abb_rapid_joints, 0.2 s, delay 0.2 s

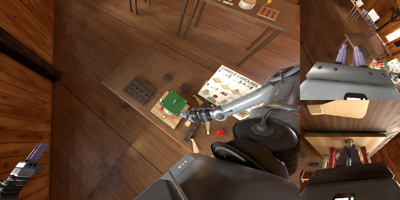R joints 41 85 -125 119 21 -18 54, 204 -356 63, 42 25 -87, -51 86 0, 13. L joints -3 92 -39 99 19 30 -76, 495 443 309, 73 -61 -31, -44 -76 47, 24. Torso joints 526. Base. Head -35 69. Camera 206 -32 873, 30 -21 -93, -57 -82 0
T_ROB_R: MoveAbsJ [41.5,84.8,-125.3,119.4,20.8,-18.2,53.8], vmax, fine, tool0;
T_ROB_R: g_MoveTo 12.9;
T_ROB_L: MoveAbsJ [-3.4,91.9,-39.3,98.7,19.1,30.1,-75.9], vmax, fine, tool0;
T_ROB_L: g_MoveTo 23.9;
Set_torso [525.9];
Set_base [0.0,0.0,0.0];
Set_head [-35.0,68.8];

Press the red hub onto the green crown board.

T_ROB_R: MoveAbsJ [41.5,84.8,-125.3,119.4,20.7,-18.2,53.7], vmax, fine, tool0;
T_ROB_R: g_MoveTo 23.9;
